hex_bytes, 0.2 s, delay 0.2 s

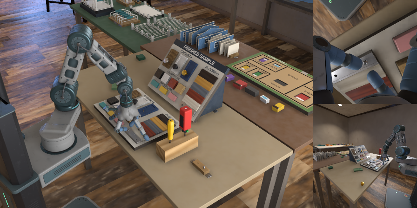R -150 1105 1332, 0 100 0, 65 0 76, 19, tips 0 -19 128, 123 0 139, 0 19 128, -124 0 138. Base. Camera 1137, -1 58 82, 100 1 0

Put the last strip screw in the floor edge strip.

6186E0736800800800E1C800800800800800800800800800800800800800800800
